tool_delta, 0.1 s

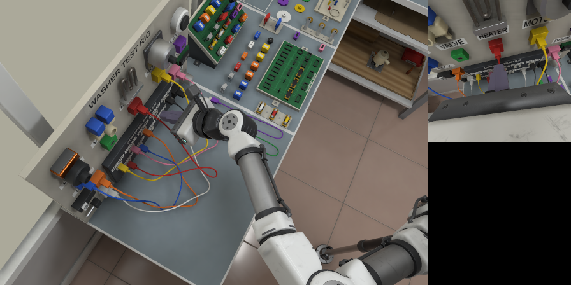R -51 789 400, -72 58 39, 48 0 88, 0. Camera 1095, 8 92 39, 100 -9 0

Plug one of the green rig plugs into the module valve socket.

R499555498499500500500
